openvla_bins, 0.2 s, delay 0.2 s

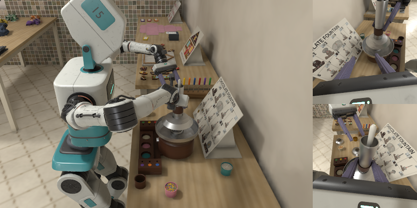R 104 5 1231, 23 18 96, 95 16 -26, 52. L 101 -77 1403, 39 89 -23, -86 26 -44, 78. Base. Camera 910, 0 -86 -51

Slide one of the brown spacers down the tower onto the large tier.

128 130 129 128 128 128 83 128 128 128 128 128 128 156 128 128 128
